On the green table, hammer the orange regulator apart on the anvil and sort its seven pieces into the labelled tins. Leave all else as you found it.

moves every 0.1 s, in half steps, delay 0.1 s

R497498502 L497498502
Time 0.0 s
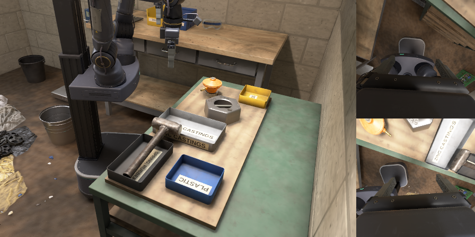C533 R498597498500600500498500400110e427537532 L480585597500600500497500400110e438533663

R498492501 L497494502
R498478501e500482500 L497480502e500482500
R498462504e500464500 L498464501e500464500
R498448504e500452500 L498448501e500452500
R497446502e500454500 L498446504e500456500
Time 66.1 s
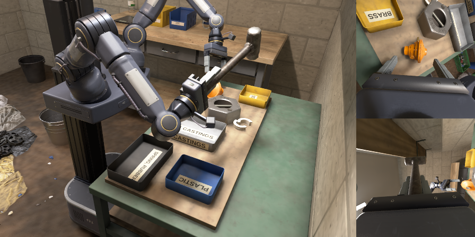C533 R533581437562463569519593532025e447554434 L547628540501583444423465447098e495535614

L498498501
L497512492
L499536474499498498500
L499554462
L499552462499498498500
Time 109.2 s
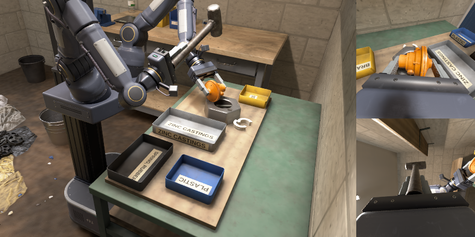C533 R509571458563463568525593527025e426534443 L543626494553546429419502441081e507539586

R516746530448500545500
R510650525470500527500
R498426511523500477500
R486320493548500457500e456462518
R477322484551500454500e465470512
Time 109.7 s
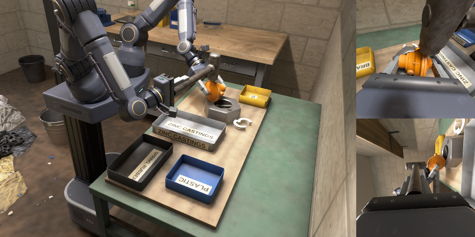C533 R512597461568492573506600506025e432538441 L543626494553547429419501441081e507539586

R495526496503498498500e514506493
R515704514455498538500e556532483
R517648518469498529500e538518491
R501436509520498479500e487486502
R486322493547498459500e451466509 L500502500
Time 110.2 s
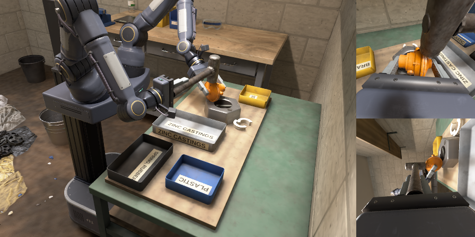C533 R512602461568495573504600503025e435539441 L543626494552547429419501441082e507539587

R478328486549500455500e459476504
R495528496503498498500
R516706513457500536500
R517648518469500529500
R501434509520500479500
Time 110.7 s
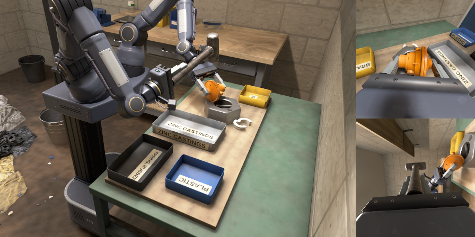C533 R511598461568491573506600507025e433539441 L543626494553547429419502441081e507539586

R484320494545498460500
R475326485550500456500
R492526496503500498500e514504495
R515702514458500538500e561528490
R518648519467498530500e541514496
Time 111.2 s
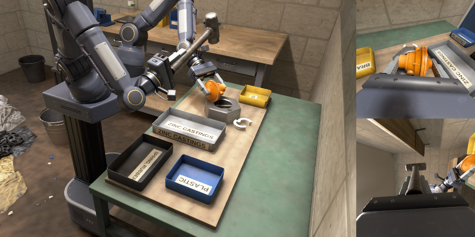C533 R509580459565470570521595521025e429536442 L543626494553546429419502441081e508539586

R502432511520498479500e486484505
R484320494547498459500e452466511
R474302484557498449500e454474507
R480376482541498465500e474488501
R492450491e490492500
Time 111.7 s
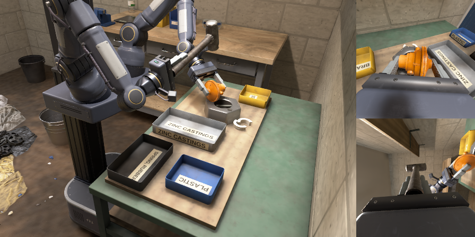C533 R509576460565468569522595523025e427534443 L543626494553546429419502441082e507539586

Re497498499
hold
hold
hold
hold
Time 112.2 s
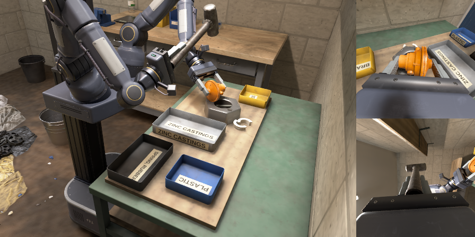C533 R508571458563463568525593527025e426534444 L543626494553547429419502441082e507539586

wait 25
R510490493513504494500
R522514490510508500500
R517640515478510527500
R497744546449504546500
R494644538471498525500
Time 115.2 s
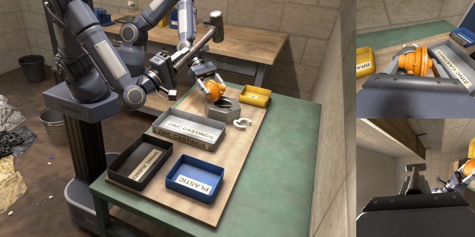C533 R512580458570472566519596521025e429535442 L543626494553547429419502441082e507539586

R506434508523496477500
R506322474547498459500
R495326467549500455500
R488526501503500498500
R489704537457500539500e545518496
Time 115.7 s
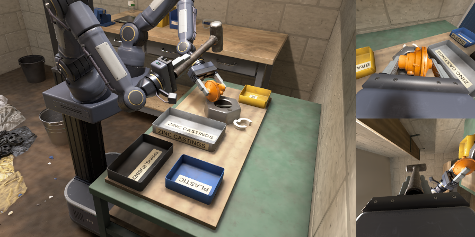C533 R512577458568469566521595523025e427535442 L543626494553547429419502441081e507539586

R498646536468498531500e532506505
R507434507520498479500e493486507
R506324474548498457500e465476505
R496330466551500454500e472484497
R490526500505498497500
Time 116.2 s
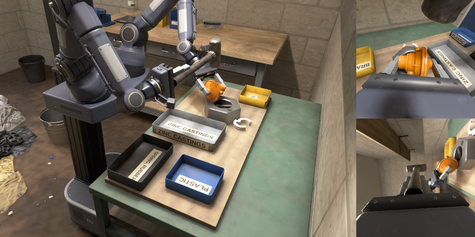C533 R512585460571480568513598515025e429535444 L543626494553547429419502441081e507539586

R490702536457500536500
R498644536469498529500
R506434505520498479500
R496498498507502496500 L499498498499498498510
L496498501500500500500
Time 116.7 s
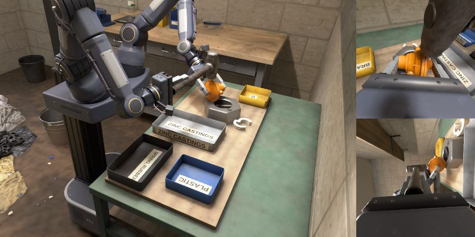C533 R512596462571491570506600507025e431537442 L543626494552547429419501441081e507538586

hold
hold
L499496503499500498492
hold
hold
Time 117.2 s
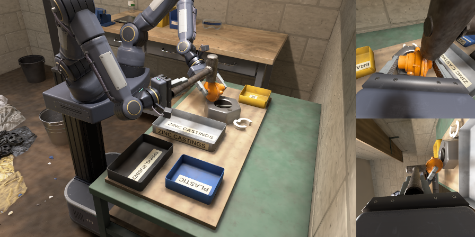C533 R511603461573496569503600503025e432538441 L543626494552547429419501441091e507538586

R499456496517498486500
R502414489526498478500
R504372485535498466500
R503370486540498466500
R502382484535498469500e488484511
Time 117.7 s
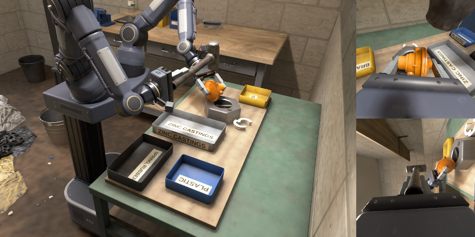C533 R512590459571483568511599513025e429536442 L543626494552547429419501441082e507538586

R499406488528498474500e492486510
R499444496519498482500e498492504
R500470500e499498498
Re501500497
hold
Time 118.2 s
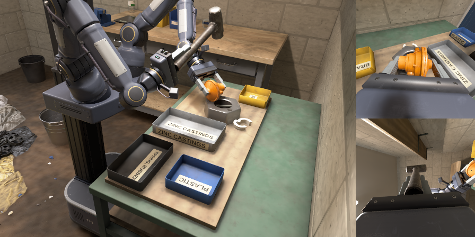C533 R512572456567465565523593527025e427534444 L543626494552547429419501441082e507538586

hold
hold
R510522490505502497500
R525556480501502502500
R537588470496504508500 L498500501
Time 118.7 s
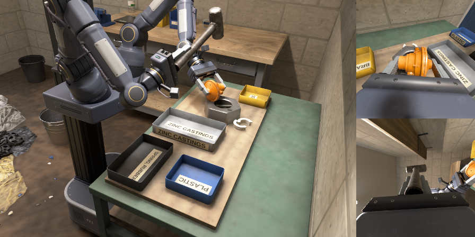C533 R513573456567465566523594526025e428535443 L543626494552547429419501441082e507538586

R541592467493506507500
R538596467493506507500
R536598471495506506500
R524602479496506505500
R514600488498504504500
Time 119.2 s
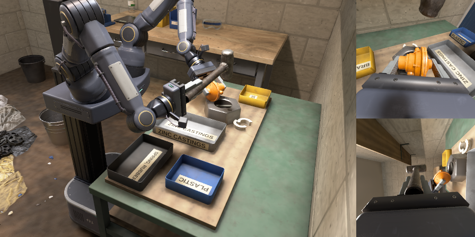C533 R523600447574486566509599511025e440546436 L543626494553547429419501441082e507539586

R503578498500502500500
R499556503505500497500
R498530504509500492500
R498522504502500499510
R498510504
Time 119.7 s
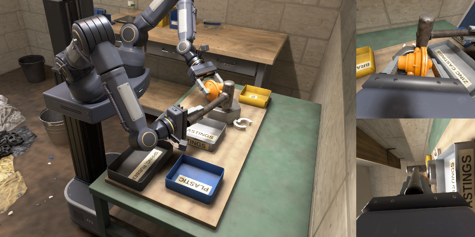C533 R525621445576497565502600503025e446556432 L543626494553547429419502441082e507538586

R498496504
R498498504507500493500
hold
R499502503
R499502503502498499500
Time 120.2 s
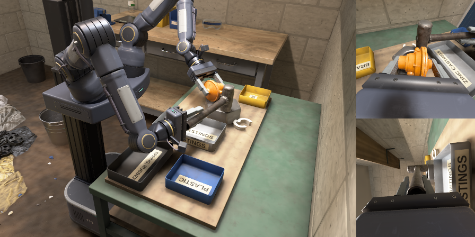C533 R525622445576497565502600502035e447557432 L543626494553547429419502441082e507539586

R499502503500490500500
R499502503501482502500
R501500504501478502500
R501500504500482500500
R499500506498488501500
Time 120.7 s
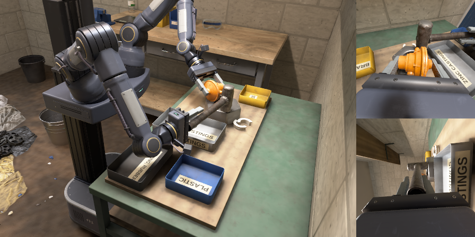C533 R525622445569496572502600504035e449560431 L543626494552547429419501441082e507539586

R498500504
hold
R499500503500500500500
R499500503
hold
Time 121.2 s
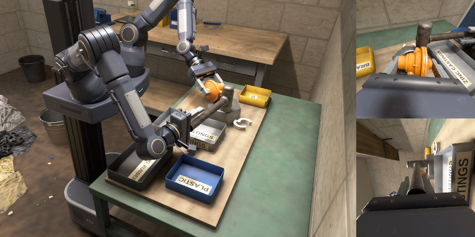C533 R525622445565497576501600503035e450562431 L543626494552547429419501441082e507539586

hold
R499498503500494500500
R499498503500488500500
R499498503500482500500
R499498503500480500500
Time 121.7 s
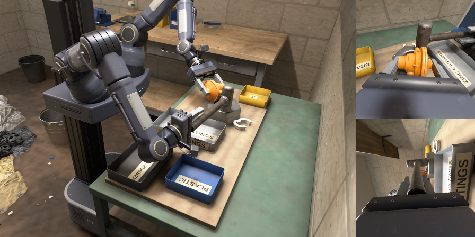C533 R525622445561496579501600504035e450563430 L543626494552547429419501441082e507539586

R499498503500484500500
R498498504498486501500
R498498504495492503500
R501500504491498504500
R501500504491500504500
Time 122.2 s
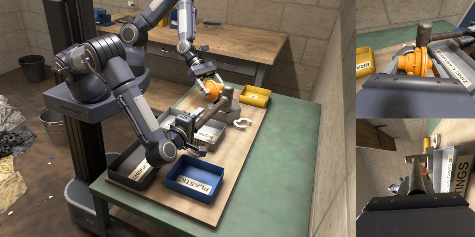C533 R525622444552499586499600502035e453567430 L543626494552547429419501441082e507539586

R501500504492500506500e508488512
R504500502495506503500
R507500500497512502500
R506500498500516500500
R506498498500514500500
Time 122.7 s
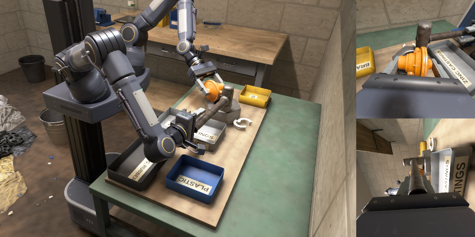C533 R526623444556505583496600497035e453563432 L543626494552547429419501441082e507539586

R504498499
R503496501499504498500
hold
hold
hold
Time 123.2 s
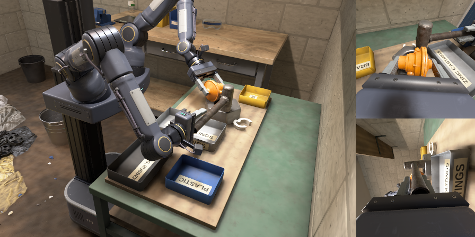C533 R527623443561504579497600497035e452562432 L543626494552547429419501441082e507539586

R496498501
R492498496
R496498493498506501500
R501498494498514501500
R505498497500518500500
R507498496500520500500
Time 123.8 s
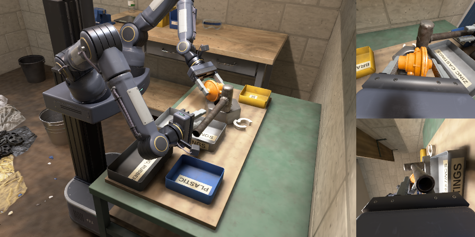C533 R526623442566505575496600497035e451561432 L543626494552547429419501441082e507539586

R507498496500518500500
R503498498500514500500
R502498499500508500500
hold
hold
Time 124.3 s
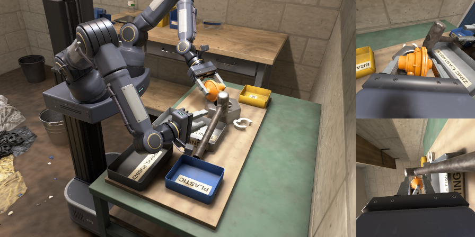C533 R528623441574505567496600498035e448558432 L543626494552547429419501441082e507539586

R499498503
hold
hold
hold
hold
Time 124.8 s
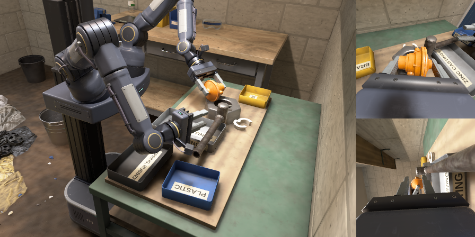C533 R528623441574505567496600498035e448558432 L543626494552547429419501441082e507539586

R498500501
R499502503
R499502503
hold
hold
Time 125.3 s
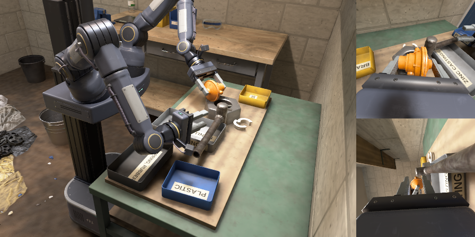C533 R528623441574505567496600498035e449558432 L543626494552547429419501441082e507539586

R493472497499500498521 L500468507501500502500
R483448490 L500444514503502505500
R460446469501496497500 L504454534510504518500
R437466451502490499500e477496487 L505486554517508532500
R427484436502488499500e478510479 L506508566521510541500
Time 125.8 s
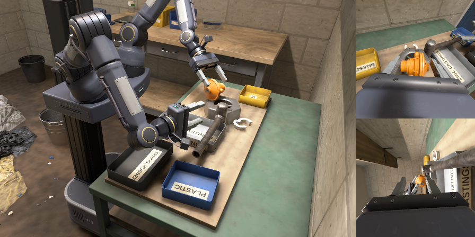C533 R523615437573504568497600498056e444553433 L544619499547555430418497443082e499532591

R425486435502488499500e476516475 L505514572522510543500
R424488438501490497500e475520474 L503516573522510543500
R425486440501490497500 L503514573524510542500
R439488450502492499500e472522473 L503514573524510542500
R454492461502494499500e469522473 L501520569521510541500
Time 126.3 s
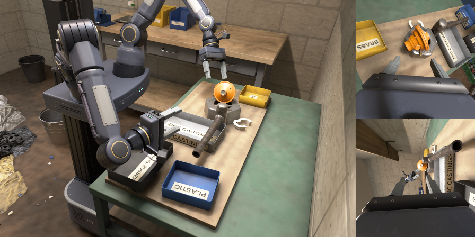C533 R504612420566503575498600498056e438557427 L546622516516579441418477447082e494530599

R473494478e475514481 L499544559519510538500
R487496492e485508488 L498568543516508530500
R498496501500498500500e494504495 L496580522512506521500
R499498503 L497576509507504514500
L495558503
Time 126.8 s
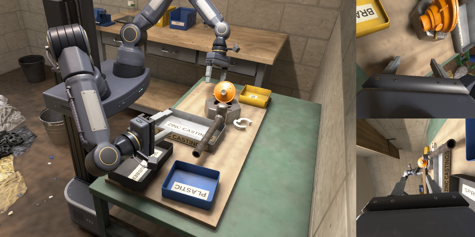C533 R499611416564502577498600499056e432559423 L546636527489587453423463449082e503536596

L497538502501500502511
L497518502
hold
hold
hold
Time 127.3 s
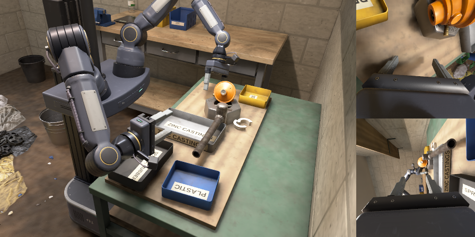C533 R499611416564502577498600499056e432559423 L545643527487588453423462449093e509541595

hold
L501494504
L504470517
L505444525501502497460
L503428512503508493460
L496428483508516487460
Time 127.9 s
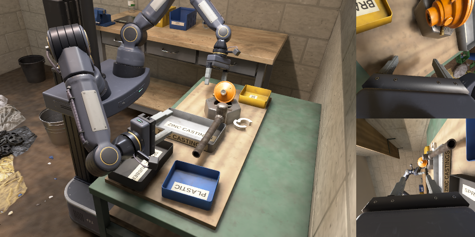C533 R499611416564502577498600499056e432559423 L546636530488588454422463449093e505538597

L488436447511526480500
L482444420514534474460
L479454408514538471473
L477458402516538470500
L480468403516538470500
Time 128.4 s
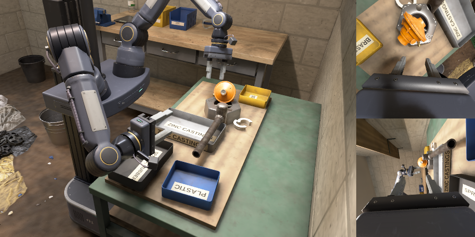C533 R499611416564502577498600499056e432559423 L543622514496594466406485469050e499532588

L481476401515538468500
L481490404515538468500
L481498404516538470500
L479502401516538470500
L480504403515538468500
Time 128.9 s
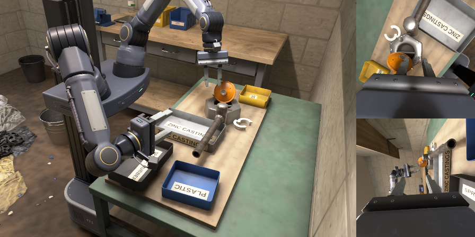C533 R499611416564502577498600499056e432559423 L538618488512597479401513503036e497532568

L481504401515538468500
L482504403514538471500
L485504418512532475500
L487502439508524480500
L492500467505514487500
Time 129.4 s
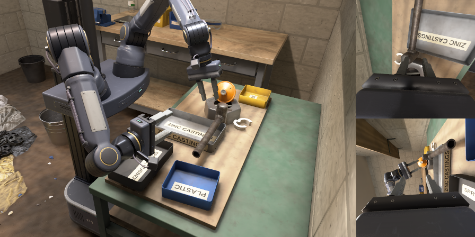C533 R499611415564502577498600499056e432559423 L534620464530594484413534535036e493539546

L497498488
L500498500499502498500
hold
hold
hold
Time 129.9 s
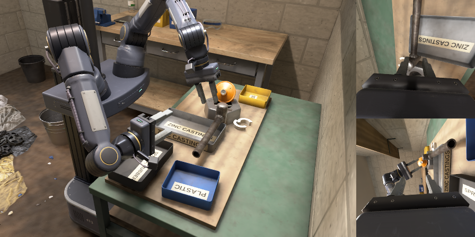C533 R499611416564502577498600499056e432559423 L534620461534593484416537540036e491540541

hold
hold
L501498504
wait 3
L509520499
L520544494
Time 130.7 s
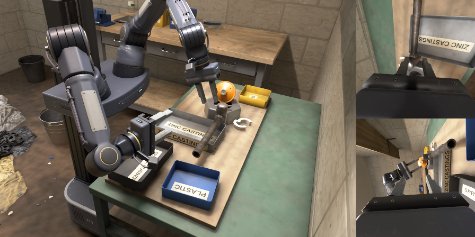C533 R499611416564502577498600499056e432559423 L534620461534593484416537540036e491540542

L528560491500498500500
L529560490
L523552491
L518546495
L517540496
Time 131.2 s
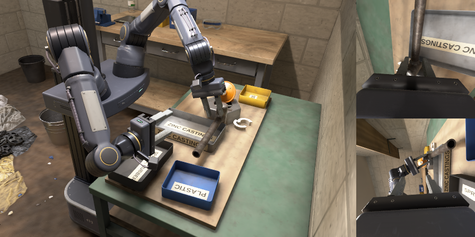C533 R499611416564502577498600499056e432559423 L540633458533593484416537539036e495548536

L515536497
L509522499
hold
hold
L497498502500500500464
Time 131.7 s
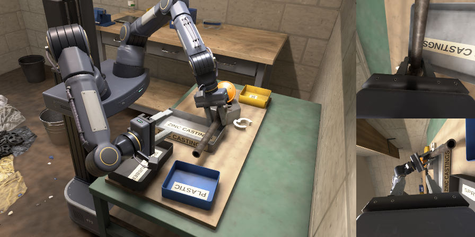C533 R499611416564502577498600499056e432559423 L543640457534593484416537539036e498553533

hold
hold
hold
hold
hold
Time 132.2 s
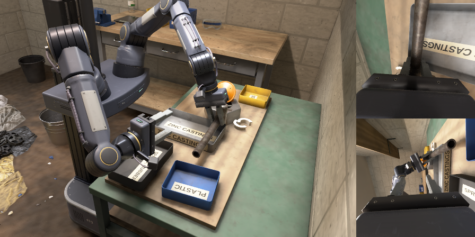C533 R499611416564502577498600499056e432559423 L543640457534593484416537539024e497553533

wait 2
L498474504
L499448503
L501422502
L498412501
L491412504499508498500
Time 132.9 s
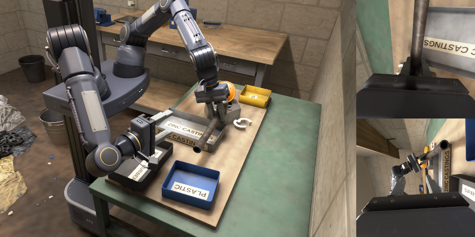C533 R499611415564502577498600499056e432559423 L543634457533593485416536539024e497551535

L487420506499516498500
L480434513499524498500
L474446515497530499500
L475454512497530499500
L481462511499524498500
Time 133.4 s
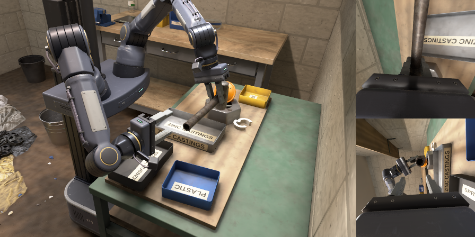C533 R499611416564502577498600499056e432559423 L539618458530593479423537552024e496543543

L488476508
L493484504500504500500
hold
hold
hold
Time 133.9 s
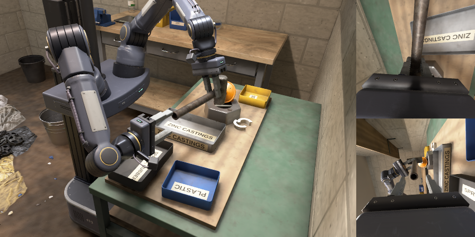C533 R499611415564502577498600499056e432559423 L537613459527593475429537560024e496540547

R512496525498502497500
R527494547497502495500
R536494560
R540498560499500498500
R544498557 L498490504501500497500
